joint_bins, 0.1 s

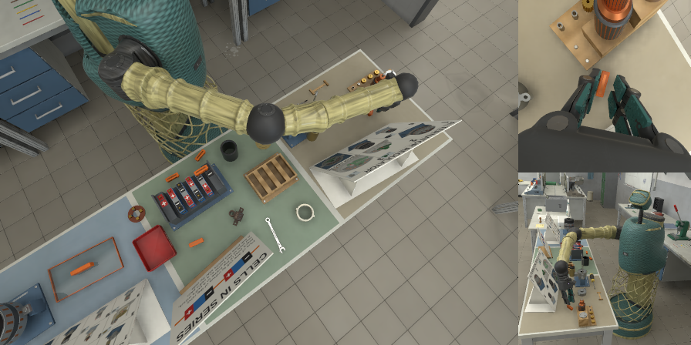R joints 99 7 73 56 122 69 -50, 936 150 63, -2 34 -94, 100 4 -1, 25. Torso joints 492. Base. Camera 692 -577 960, -11 28 -95, 93 37 1

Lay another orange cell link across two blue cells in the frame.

126 128 127 129 127 126 128 49 128 128 128 128
